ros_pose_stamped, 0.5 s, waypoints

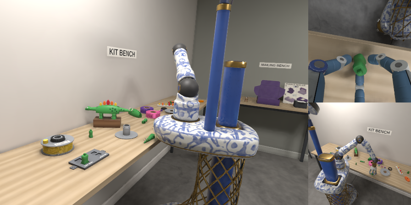R 115 -463 29, 0 0 -100, 56 83 0, 36, tips 0 -26 147, 22 13 146, -23 13 146. Base. Camera 30 1058 434, 19 -96 -20, -98 -21 6
pose: {position: {x: 0.1147, y: -0.4625, z: 0.0290}, orientation: {x: -0.295, y: -0.955, z: 0.000, w: 0.002}}
gripper: {position: 0.0363}
thumb: {thumb_x: 0.0000, thumb_y: -0.0258, thumb_z: 0.1466}
index: {index_x: 0.0224, index_y: 0.0133, index_z: 0.1465}
middle: {middle_x: -0.0230, middle_y: 0.0134, middle_z: 0.1464}
base: {forward: 0.0000, left: 0.0000, turn_left: 0.000}

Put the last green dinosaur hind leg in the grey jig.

pose: {position: {x: 0.1148, y: -0.4624, z: 0.0292}, orientation: {x: -0.289, y: -0.957, z: 0.001, w: 0.002}}
gripper: {position: 0.0195}
thumb: {thumb_x: 0.0000, thumb_y: -0.0159, thumb_z: 0.1466}
index: {index_x: 0.0159, index_y: 0.0093, index_z: 0.1465}
middle: {middle_x: -0.0165, middle_y: 0.0101, middle_z: 0.1464}
base: {forward: 0.0004, left: 0.0000, turn_left: 0.000}
